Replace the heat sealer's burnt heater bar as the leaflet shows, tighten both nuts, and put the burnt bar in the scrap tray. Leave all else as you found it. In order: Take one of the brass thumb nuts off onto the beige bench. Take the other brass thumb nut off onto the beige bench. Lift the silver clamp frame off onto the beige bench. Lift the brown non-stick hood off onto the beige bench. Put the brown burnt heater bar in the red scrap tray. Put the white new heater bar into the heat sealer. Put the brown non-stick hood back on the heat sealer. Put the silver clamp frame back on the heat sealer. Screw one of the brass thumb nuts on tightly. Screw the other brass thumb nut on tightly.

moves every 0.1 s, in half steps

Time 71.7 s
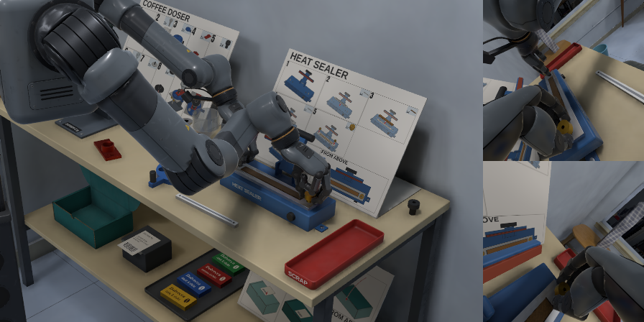C530 R542731617500600500590500457017t517529624i525562624m506562624r487541558e482672544 L500732658499600501427499568016t516469623i525435625m506437623r487458557e408644703

R503500495500422500500r500501499 L498500490498422498500
R503500495500416500500 L498500490500416498500
R503500495500406502500 L499498492500406498500
R503500495500400502500 L501498492500398498500
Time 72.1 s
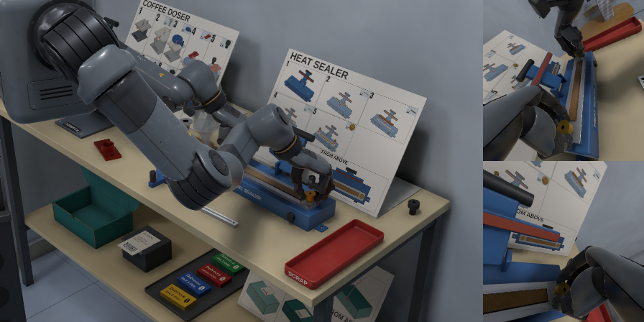C530 R542731617500600499597500525016t517529623i525562624m506562624r487542557e486668527 L499732658499600500400499505016t515469623i525435624m506437624r486457557e394663693

R504500497502396500500e545438442 L501498494500396498500e490588404
R504500497502396502500 L501498494500396500500
R504500497500410502500 L501498496500410500500
R506500497500426502500 L501498496500424500500e533534430
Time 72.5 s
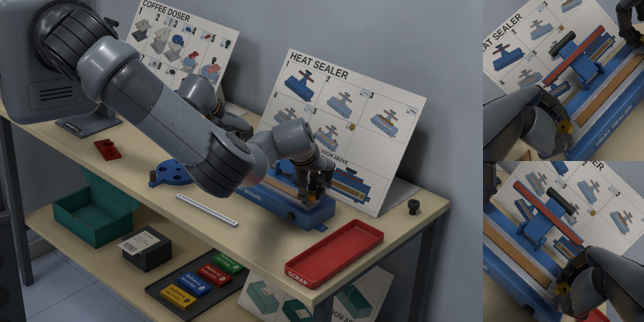C530 R542731617500600500561500580016t517529623i525562624m506562624r487542557e496654519 L499732657500600500418500442016t516469623i525435624m506437624r486457557e394679673

R506500497500434502500 L501498496502432500500
R506500497500438500500 L504498497502438500500
R508500497500442500500 L504500497500440500500
R506500499500444500500 L502500498500442500500e544506458
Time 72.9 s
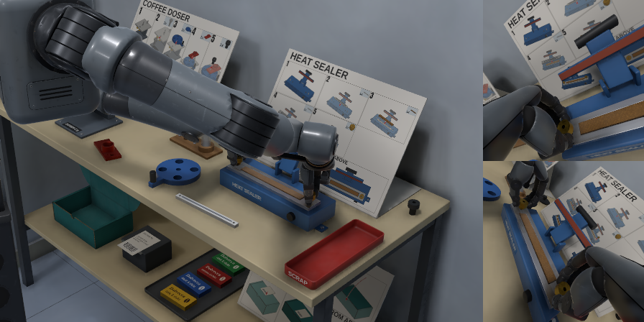C530 R542731617500600500510500599016t518530623i525563624m506563624r487542557e505639524 L499732657500600500461500408016t517469623i525435624m506437624r486457557e402683660

R506498501500440500500t500519494i499492497r500501499e498520535 L502500500500440500500
R507498503498424500500e484550551 L504498501500426500500
R504498501498412502500 L504498501500412502500
R502498502500412502500 L504500501498412502500e576482443
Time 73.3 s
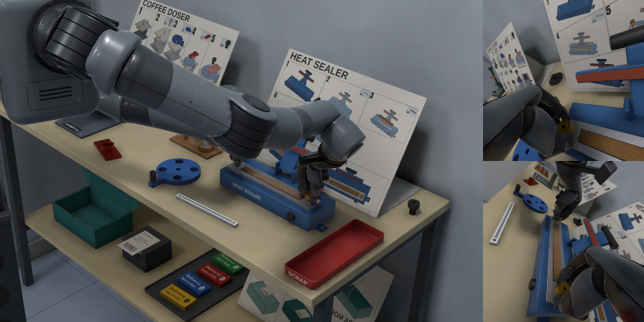C530 R542731617501600499465501594017t517530623i525563624m506563624r486543556e504646536 L499731656501600500506500400016t517469623i525435624m506438624r486457557e414683648

R503498504500416502500 L505500503498416500500e571474464
R501498506500430500500 L503498504500430500500e558476458
R501496504500464500500 L503498504502464500500
R501496504
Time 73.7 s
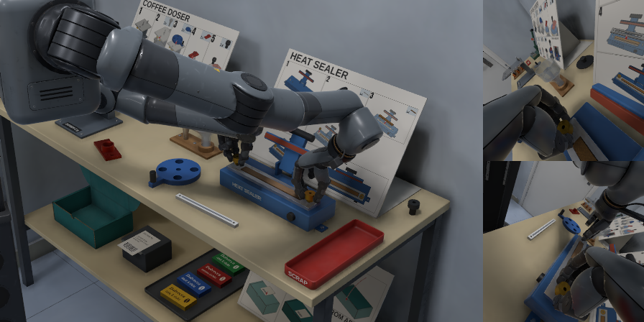C530 R542731617500600501421500562017t517530623i525563624m506563625r486543556e503645555 L499731656500600500557500418016t516469623i525435624m506438624r486457557e425679639

R501498504498498500500
L503498504500500500500
R501498504500500500500
hold
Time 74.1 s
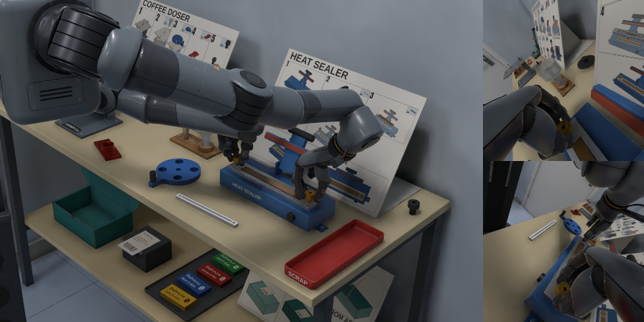C530 R542731617500600500420500560017t516530623i525563624m506563625r486543556e502645557 L499731656500600500559500419016t516469623i525435624m506438624r486457557e425679639

hold
R501496504 L501496504
R501486504e500488502 L501486504e502486498
R501474504e498474502 L500476502e502472498
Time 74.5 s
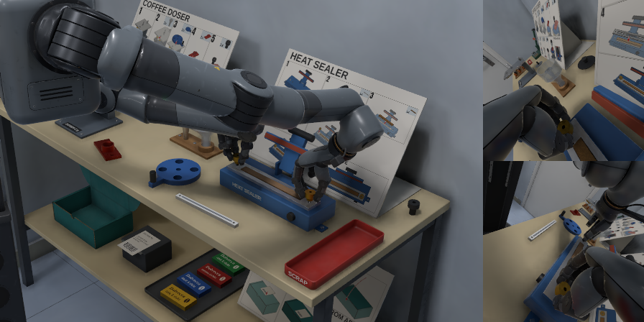C530 R542730617500600500420500560017t516530623i525563624m506563625r486543556e503644556 L499730656500600500559500419016t517469623i525435624m506438624r486457557e425678639

R500472502e498470502 L500472502e502468500
R498484500e500482500 L498484500t503486496i499510497m500504498e502482500
R498494500 L500494500t503488497i499509498m500503499
hold
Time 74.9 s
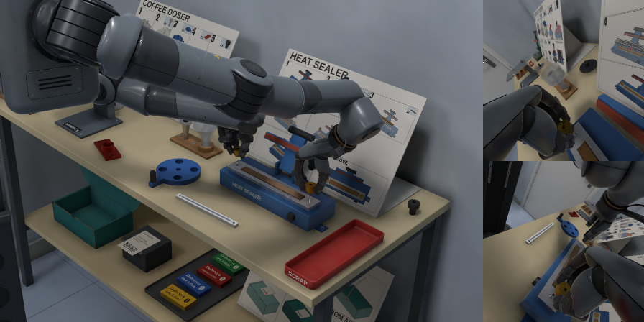C530 R542726618500600500420500560017t516530623i525563624m506564625r486543556e502640557 L499726657500600500559500419016t518469623i525435625m506438623r486457557e425674639

Lt502487497
R500498500
Rt503518494i499491497m500489495
hold
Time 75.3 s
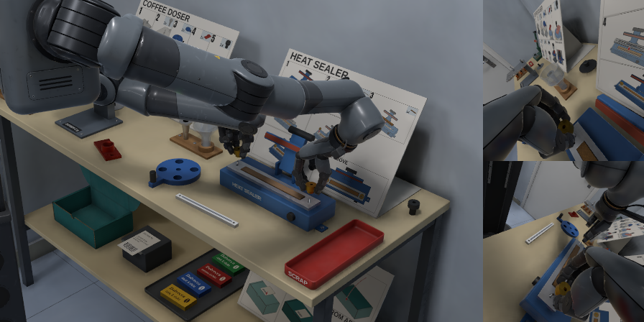C530 R542726618500600500420500560017t516530623i525563624m506564625r486543556e503640557 L499726657500600500559500419017t518469623i525434625m506438624r486457557e425674639

hold
R500498500 Lt500488496i499510497
R498496502
R497494505
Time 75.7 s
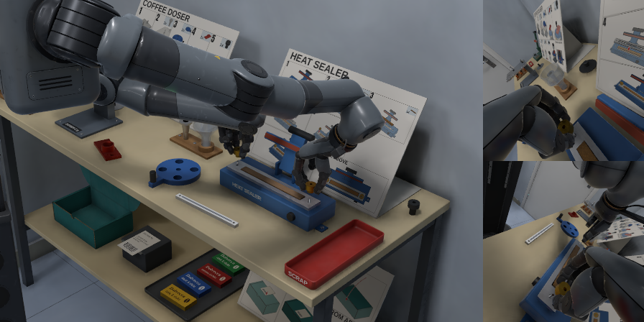C530 R542726618500600500420500560016t517530623i525563624m506563624r486543556e503640556 L499726656500600500559500419017t517469623i525435625m506437624r486457557e425674639

R497494505
R497496505
hold
hold
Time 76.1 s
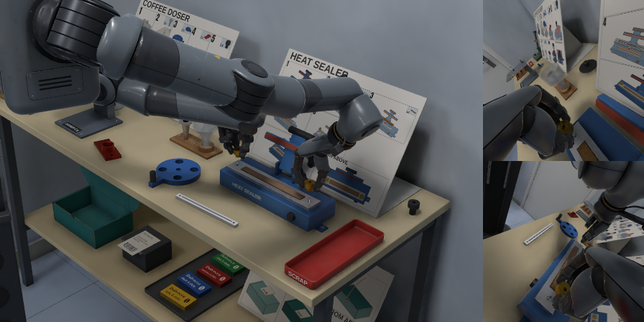C530 R542725619500600500420500560016t517530623i525563624m506563624r486543556e503639556 L499726656500600500559500419017t517469623i525435625m506437624r486457557e425674639

R500498500
hold
hold
R498496500
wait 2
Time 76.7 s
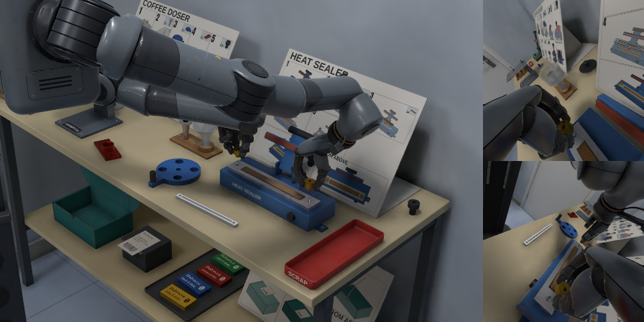C530 R542724619500600500420500560016t517530623i525563624m506563624r486543556e503639555 L499726656500600500559500419017t517469623i525435625m506437624r486457557e425674639

hold
R487500496500508498500 L489498496500506500500
R474500492500518498500 L480498491500514500500
R461500484500528500500 L467498485500522500500
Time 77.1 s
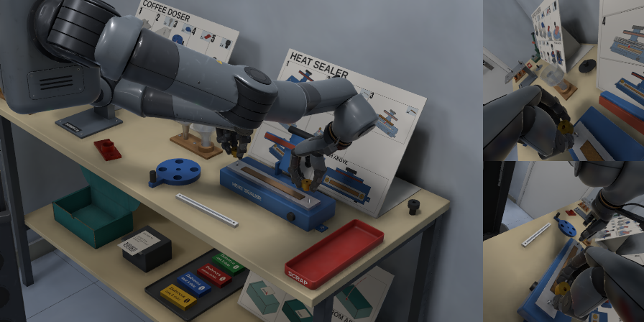C530 R539725618501600500424501565016t517530623i525563624m506563624r486543556e504640547 L497726656500600500554500416017t517469623i525435625m506437624r486457557e422675639

R453500484500534500500 L458496481502528500500
R450502482500538500500 L452498482500532502500t502486496i499510497m500504498e434522519
R451502484502538500500 L454498481500534502500t502484496i499511497m500505498
R449504484502536502500 L454500481500532500500t502482494i499512496m500506497
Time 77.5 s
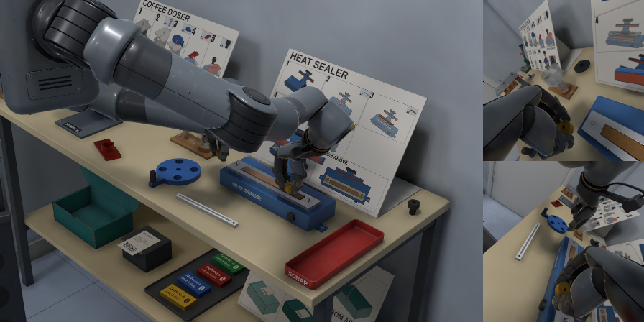C530 R529725614501600499445501584016t517530623i525563624m506563624r486543556e503640527 L488726652500600501533501406016t517469623i525435625m506438624r486457557e408680643

R451502484502536502500 L456502481500532500500i499513496
R455504483500538500500 L461504482500532502500t503482494
R457508487500536500500e490490453 L465508484500532502500
R464516490502536500500 L472516489500532500500
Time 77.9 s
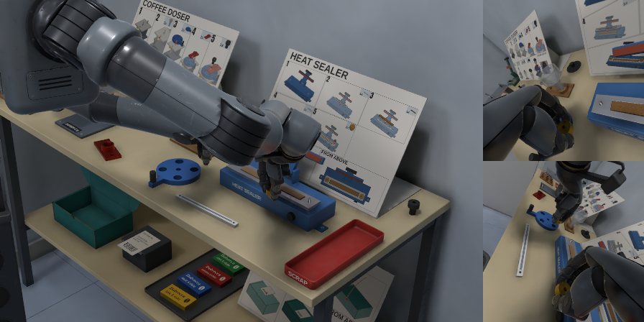C530 R519726611501600499470501595016t517530623i525563624m506563624r486543556e501639515 L479727648500600501510501400016t517469623i525435625m506438623r486457557e395682647

R470522493500536500500 L479526493500532500500
R479530495500536500500 L489536496498530500500t502485496i499511497m500504499
R487540496502536500500 L495542497498530500500t502487496i499510497m500503499
R494550499502536500500 L498550498500530500500
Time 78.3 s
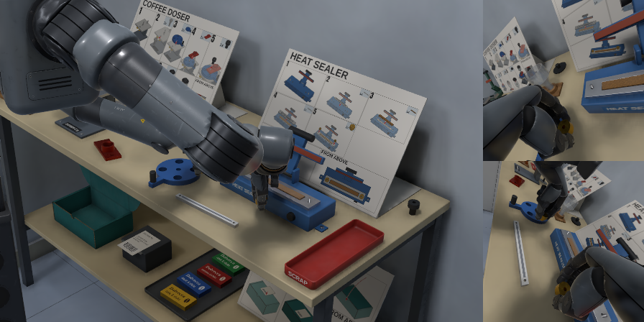C530 R514732610500600500497500600016t517530623i525563624m506563624r486543556e495645509 L476734647500600500486500401016t517469623i525435625m506437624r486457557e388682653

R500556500500534500500 L498554500500526500500t502485495i499511496m500505498
R502554500500524500500 L500546500500514500500t502483494i499512496
R502546500500514498500 L500534502500506500500t502482494i499513496m500506498
R502534500 L502522500
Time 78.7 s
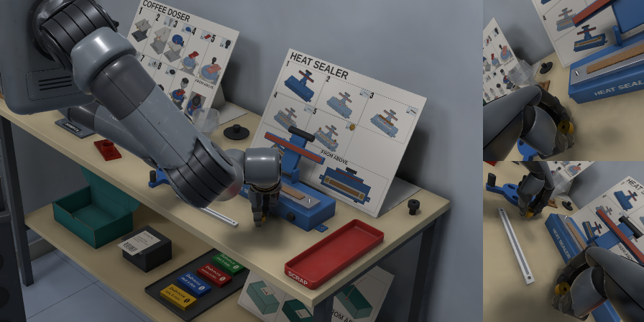C530 R514743610500600500515500599016t517530623i525563624m506563624r486543556e487656510 L476744647499600500473500404016t516469623i525435624m506437624r486457557e387681655

R500522498 L500514500t502485496i499511497m500505498
R500512498 L500508498t502488497i499510498m500503499
R500506498500500500500
Li499510497
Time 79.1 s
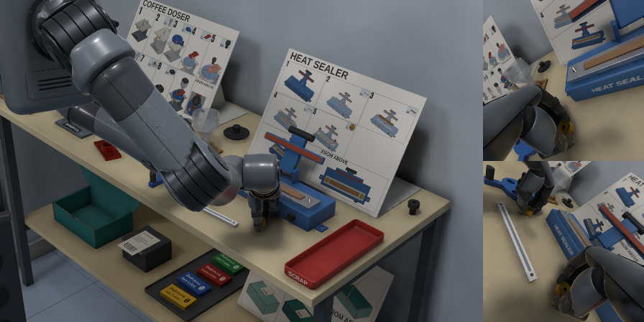C530 R514746610501600500516500599016t517530623i525562624m506563624r486543556e486657511 L476746647500600500473500404017t516469623i525435625m506437624r486457557e387681655

hold
Rt501514496i500494498m500493497 Lt502491498i499507498
Rt500505499i500498499m500497499 Lt501497500i500502500m500501500
Rt500499500i500501500m500501500 Lt500501500i500499500m500499500
Rt500499500i500501500m500501500 Li500499500m500498500
Rt500498500i500502500m500502500 Lt500502500i500498500m500498500
Rt500498500i500502500m500502500 Lt500502500i500498500m500497500
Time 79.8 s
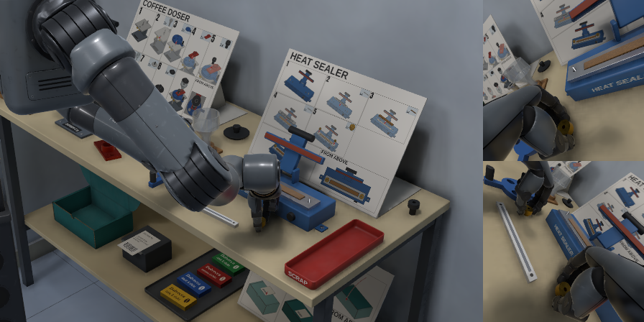C530 R514746610501600500516500599020t517528623i525564624m506565624r486543556e486657511 L476746647499600500473500404021t516471624i525433625m506435624r486457557e387681655

Rt500494500i501506500m500506500r500499502 Lt500506500i501494500m500494500r500501502
Rt500491500i501508500m500508500r500499505 Lt500507500i501494500m500493501r500501505
Rt500489501i501506501m500506500r500499505 Lr500501505
Rt500490501r500499505 Lr500501506
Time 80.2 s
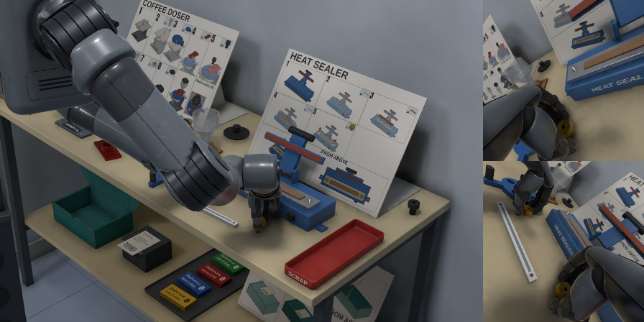C530 R514746611501600500516500599032t517523623i526571624m506572624r487542560e486657511 L476747647499600500473500404034t516478624i526427625m506428625r487459561e387681655

Rt500492501i500502501r500499505 Lm500499500r500501505
Ri500503501r500499505 Lm500499500r500501504
R500504498 L500498502
R500494498t500498500i500504500 L500490502i500501500
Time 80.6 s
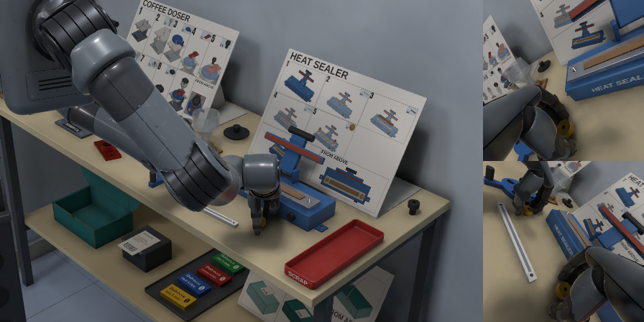C530 R514746610501600500516500599039t517517624i526571625m506573624r487541566e486657511 L476746647499600500473500404035t516479624i526426625m506427625r487460566e387681655

R500482498 L500478500
R500458500t500503500i500501500 L500458500
R500438500t500504500i500499500 L500440500
R500428498t500504500 L500432500
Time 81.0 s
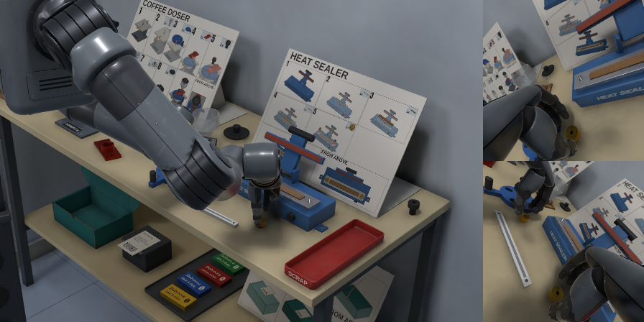C530 R514737610501600500516500599039t517518624i526574625m506573624r487541566e487654508 L476738647500600500473500404035t516479624i526427625m506427625r487460566e385681655

R500430498i500499500 L500434500
R500446500i500499500 L500450500500500500500e501496508
R500468502 L500470500
R500486502 L500486500
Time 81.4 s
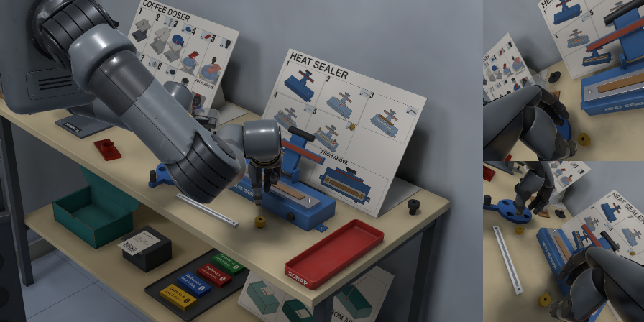C530 R514726610501600500516500599037t517520624i526573625m506573624r487541566e489649505 L476727647500600500473500404035t516479624i526427625m506427625r487460566e385680656

hold
hold
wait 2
R500500500
L498498500
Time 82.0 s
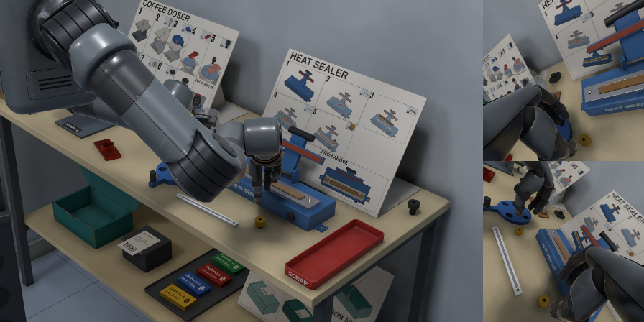C530 R514725610500600500516500599037t517520624i526573625m506573624r487541566e489648505 L476726647500600500473500404035t516479624i526427625m506427625r487460566e385681656

R500502500
hold
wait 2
Lt500502500i500498500m500500499
Lt500508501i501490501m500509495
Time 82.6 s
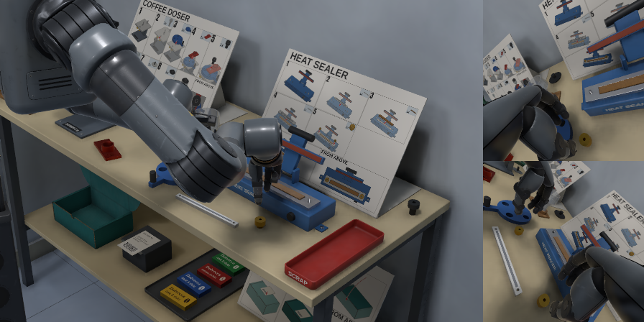C530 R514725610500600500516500599037t517520624i526573625m506573624r487541566e489649505 L476726647500600500473500404036t516479624i526427625m506427625r487460566e385681656

Lt500520501i502479501m500524478
Lt501528499i503474499m500525463
Lt501525497i502478497m500517460
Lm500507476
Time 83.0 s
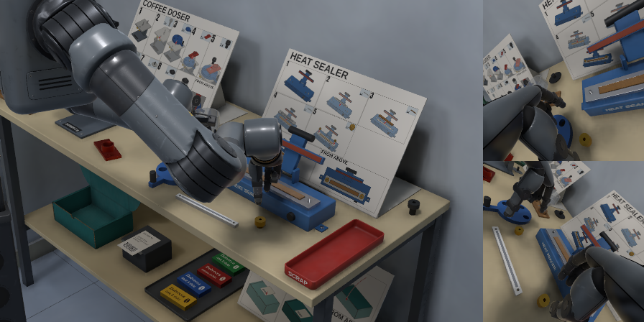C530 R514725610500600500516500599037t517520624i526573625m506573624r487541566e489649505 L476726647500600500473500404066t517509623i529397624m506455582r487460566e385681656

Lm500501489
Lm500500495
Lt500501500
hold
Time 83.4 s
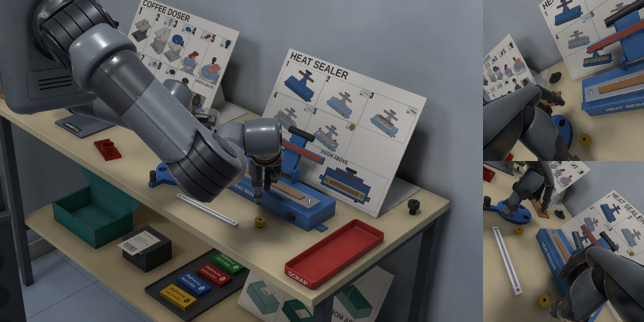C530 R514725610500600500516500599037t517520624i526573625m506573624r487541566e489649505 L476726647500600500473500404071t517513622i529395624m506456575r487460566e385681656

hold
Ri500501500
Rt500494501i501508502m500491495
Rt500482501i502520502m500476480
Rt500472499i503527499m500474465
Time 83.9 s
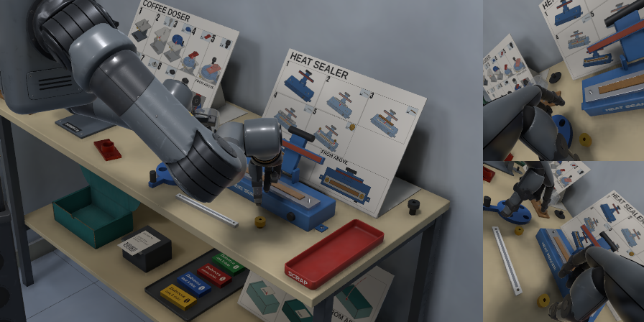C530 R514725610500600500516500599039t517517624i526578626m506567621r487541566e489649505 L476726647500600500473500404071t517513622i529395624m506456575r487460566e385681656

Rt500474497i502523497m500483461
Rm500494476
Rm500499488
Rm500499494
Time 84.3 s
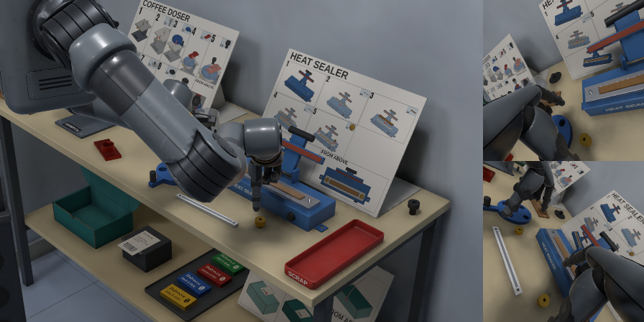C530 R514725610500600500516500599070t517488622i529606624m506544579r487541566e489649505 L476726647500600500473500404071t517513622i529395624m506456575r487460566e385681656

hold
hold
hold
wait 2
R504500501500502500500t500511502i499496501 L502500502500502500500t500497501i499509501
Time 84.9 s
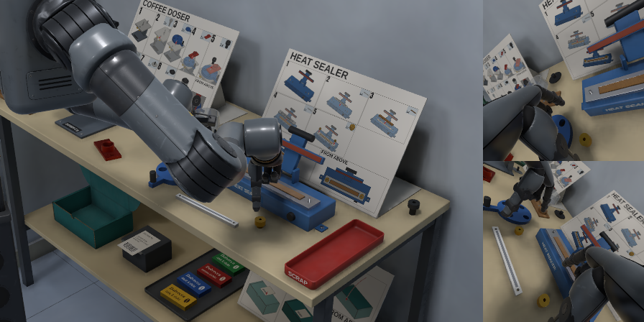C530 R514725610500600500516500599070t517488622i529605624m506544575r487541566e489649505 L476726647500600500473500404071t517513622i529395624m506456575r487460566e385681656

R511500502500506502500t500516501i499491501 L507500503500504498500t500491502i499514502
R519500505500512502500t500517496i499488501 L515500506500508498500t500489501i499515498
R528498508502516502500t500513490i499487497 L522500509500510498500t500489500i499513492
R532500509503518504500t500506493i499488492 L526500512500514498500t500490497i500510489
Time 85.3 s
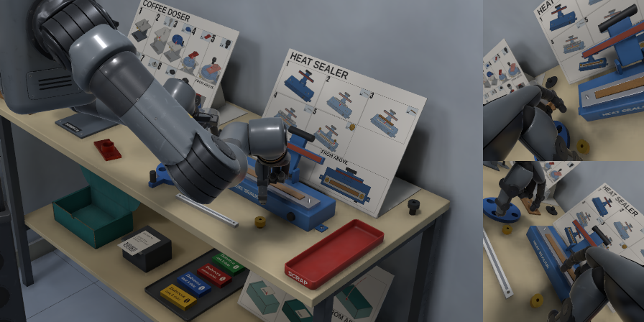C530 R519725611499600501525499597041t517509617i527589623m506544575r487541566e489650506 L480726649501600500467500406047t517500623i527416620m506456575r487460566e387680658

R536500510501520504500t500504493i499491490 L528500511497518496500t500489491i500504493
R540498511500522502500t500503495 L533498513497518496500t500492491i500503494
R538498510502522502500t500502498i500498497 L533498515497518496500
R536500510503522504500t501504500i500496500m500500499 L533500513497518496500t500497495i500501499
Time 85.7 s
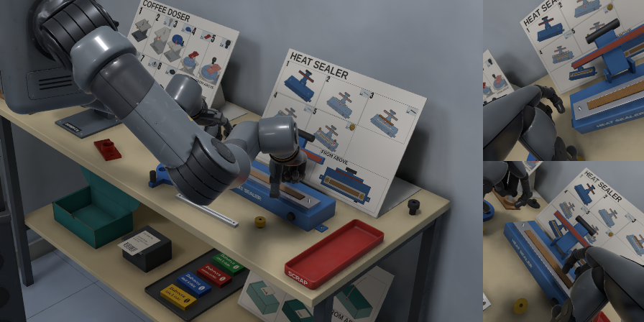C530 R527725613496600503541499591034t517512612i527582615m506544575r487541566e489653509 L487726651503600497454499411035t517490614i527420612m506456575r487460566e389679662

R536500508502522502500t500501499i500498497m500501500 L533500513499518494500t500497500i500504499m500500499
R538500510502522502500t500504499i500496499m500500499 L531500513499518494500t500499498i500500499m500501500e511490527
R536502508500520502500t500508499i499493499m500500497r500500497 L531500513497520496500t500497500i500503499
R534502510501520504500t500499499i500501499m500500501r500500501 L531502513497520496500t500493499i500506499m500500497r500500498
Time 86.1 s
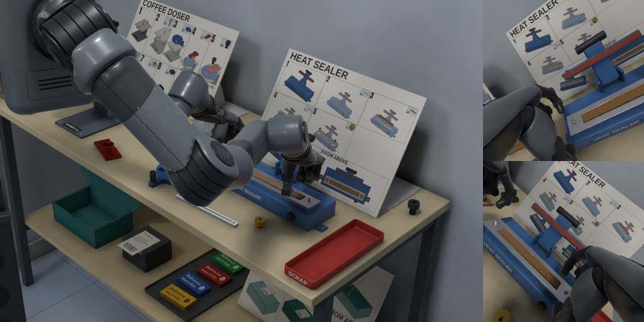C530 R535726615494600504555500584025t517518611i526575613m506544573r487541565e488656513 L494726654505600495442499419030t518487613i527422611m506457575r487460566e391677667

R532504511503522504500t500496499r500500501 L529506513497518496500t499500498i500498501m500499500r500500501
R530508509502522502500m500500502 L522510510497516496500m500500501r500500501
R524512508500518502500 L516510510499514496500t500504498m500500502
R515510506500514500500 L509508507499510496500
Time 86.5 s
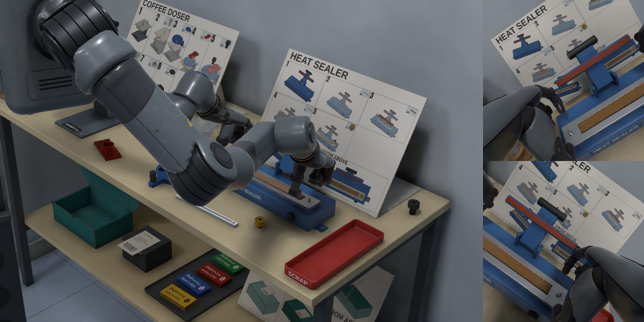C530 R541728617492599506567500575033t517513610i527580612m506544575r487541567e487659518 L499728656507600494433500426032t517487610i527420612m506456575r487460567e393675671

R509508505502508500500 L505508503500506498500
R502506502502504500500
R500502500
hold
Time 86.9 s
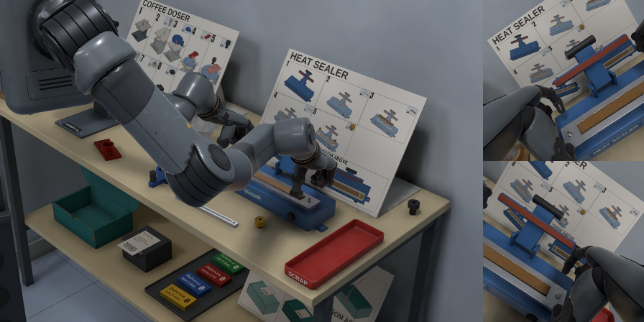C530 R542729618493599507569500573033t517513610i527580612m506544575r487541567e486661520 L499729656507600493431500427033t517487610i527420612m506456575r487460567e393675671

hold
R502512500 L500512502
R506526499 L503526504
R506534499 L503536504
R504536499 L502538502
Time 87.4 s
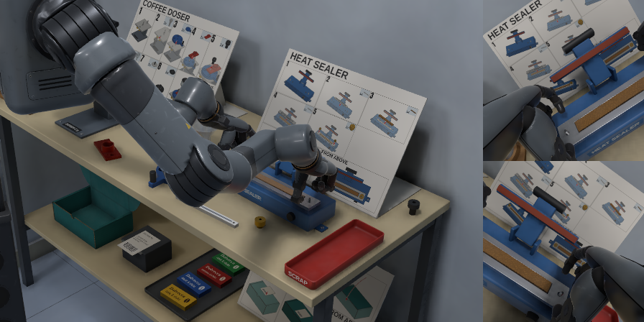C530 R543733618493599507569500573033t517513610i527580612m506544575r487541567e486662522 L500734657507600493431500427033t517487610i527420612m506456575r487460567e393675670

R502532500 L500532500
R500524500 L500524500
Le503498504
hold
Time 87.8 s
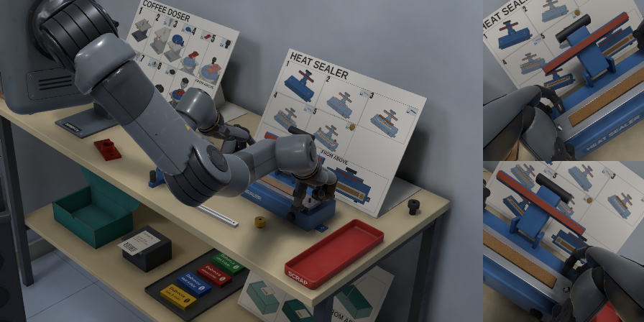C530 R543738618493599508569499573033t517512610i527580612m506544575r487541567e485663524 L500739657507599493431500427033t517487610i527420612m506456575r487460567e394676670

hold
hold
R500506498t500506497i499495497 L500504500t500494498i500505497
R500510500t500511497i499489497 L500508500t500489498i499511497
